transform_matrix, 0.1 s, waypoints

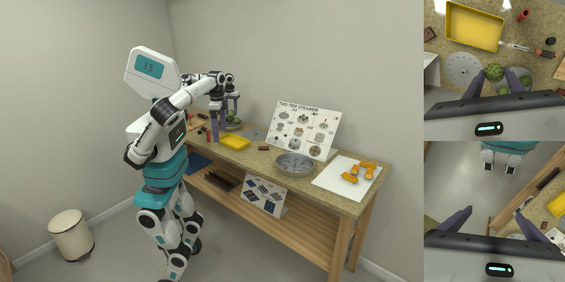R 370 -18 318, 0 0 -100, 0 100 0, 128. L 291 619 174, 1 0 -100, -98 18 -1, 56. Base. Camera 646 -1007 800, -27 85 -45, 96 26 -9
right matrix: -1.000 0.000 0.002 0.370 0.000 1.000 -0.002 -0.018 -0.002 -0.002 -1.000 0.318; gripper: 0.128
left matrix: -0.182 -0.983 0.009 0.291 -0.983 0.182 0.001 0.619 -0.002 -0.008 -1.000 0.174; gripper: 0.056
base: 0.000 0.000 0.000

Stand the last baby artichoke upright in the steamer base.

right matrix: -1.000 0.000 0.000 0.372 0.000 1.000 0.000 -0.019 0.000 0.000 -1.000 0.318
left matrix: -0.191 -0.982 0.004 0.293 -0.982 0.191 0.004 0.618 -0.005 -0.004 -1.000 0.174; gripper: 0.046
base: -0.032 -0.001 0.068
